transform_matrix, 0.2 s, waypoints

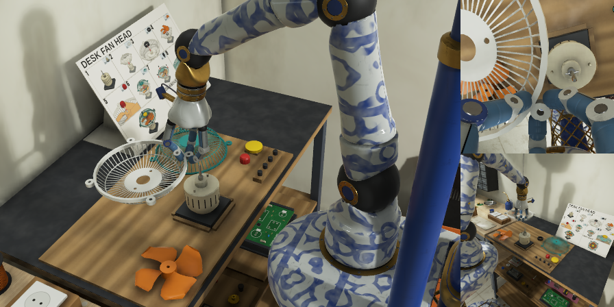R 455 1 210, 9 11 -99, -70 -70 -14, 13, tips 0 -14 146, 14 7 146, -13 8 145. Base. Camera -107 801 960, 39 -69 -61, -88 -47 -4
matrix: 0.709 -0.698 0.095 0.455 -0.705 -0.702 0.106 0.001 -0.007 -0.142 -0.990 0.210; gripper: 0.013; thumb: 0.000 -0.014 0.146; index: 0.014 0.007 0.146; middle: -0.013 0.008 0.145
base: 0.000 0.000 0.000

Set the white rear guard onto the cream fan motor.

matrix: 0.706 -0.700 0.108 0.442 -0.708 -0.696 0.115 -0.021 -0.006 -0.158 -0.987 0.210; gripper: 0.015; thumb: 0.000 0.010 0.130; index: -0.017 -0.009 0.123; middle: 0.016 -0.008 0.123
